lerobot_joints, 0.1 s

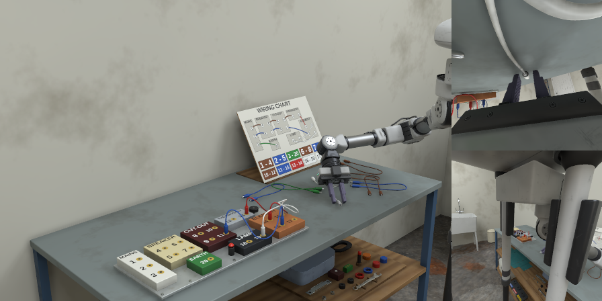R joints 44 64 -101 110 109 -78 98, 520 225 16, -60 45 -67, -58 -81 -2, 26. Torso joints 670. Base. Camera -545 1742 772, 70 -65 -30, -68 -73 -2
{"j1.pos": 44.2, "j2.pos": 64.1, "j3.pos": -101.3, "j4.pos": 110.1, "j5.pos": 109.1, "j6.pos": -77.9, "j7.pos": 98.3, "grip.pos": 24, "t1.pos": 670.2, "forward.pos": 0.0, "left.pos": 0.0, "turn_left.pos": 0.0}

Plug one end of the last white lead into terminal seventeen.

{"j1.pos": 44.2, "j2.pos": 63.9, "j3.pos": -101.4, "j4.pos": 110.0, "j5.pos": 109.1, "j6.pos": -77.9, "j7.pos": 98.4, "grip.pos": 0, "t1.pos": 670.0, "forward.pos": 0.0, "left.pos": 0.0, "turn_left.pos": 0.0}
